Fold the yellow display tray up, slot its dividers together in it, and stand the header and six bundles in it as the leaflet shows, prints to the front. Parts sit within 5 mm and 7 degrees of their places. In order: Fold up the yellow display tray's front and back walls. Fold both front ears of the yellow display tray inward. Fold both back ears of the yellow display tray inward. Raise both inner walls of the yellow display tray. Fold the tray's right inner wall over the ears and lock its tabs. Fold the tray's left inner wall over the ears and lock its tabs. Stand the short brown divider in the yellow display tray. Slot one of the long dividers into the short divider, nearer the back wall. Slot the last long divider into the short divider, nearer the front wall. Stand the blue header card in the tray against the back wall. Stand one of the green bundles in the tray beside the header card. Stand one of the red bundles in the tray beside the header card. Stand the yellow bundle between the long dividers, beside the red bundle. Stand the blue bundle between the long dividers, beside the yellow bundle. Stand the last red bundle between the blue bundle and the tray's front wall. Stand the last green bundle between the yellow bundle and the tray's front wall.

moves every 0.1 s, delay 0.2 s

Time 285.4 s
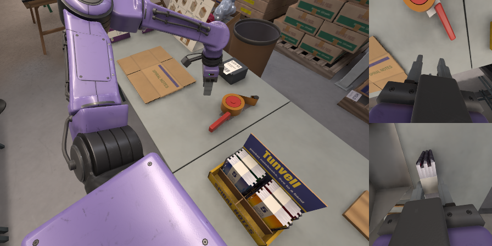C555 R681634199499600500575501566034e608580157 L522625377500600500498500400037e450539345 E552555

R455451525501502499500
R452451527
R451452528501501499500
R451452528e497491495
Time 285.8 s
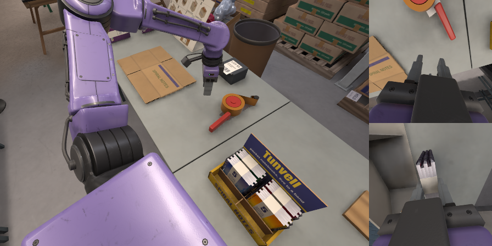C555 R669618206502600501576498565034e606575151 L522625377500600500498500400037e451539345 E552555

R451452528501501499500e499492499
R451451528
R451451528501501499500
R451451528501501499500
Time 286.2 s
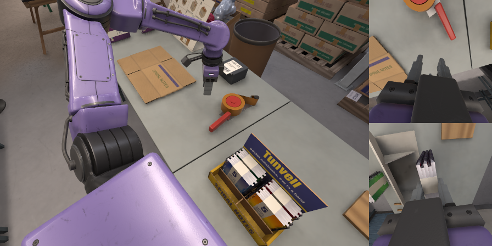C555 R653602215503600502576497564034e604571149 L522625377500600500498500400037e450539345 E552555

R451452528501501499500
R451451528501502499500
R451451529
R451451529501501499500e502464518
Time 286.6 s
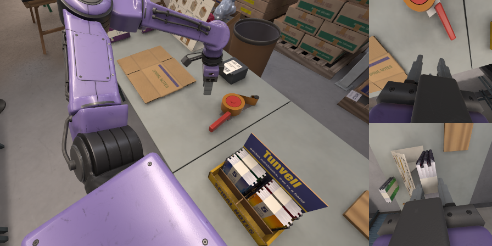C555 R637587224504600503577495563034e605566151 L522625377500600500498500400037e450539345 E552555

R451452529501501499500e499460518
R449454529501501499500
R447458529501502499500
R443468532501502499500
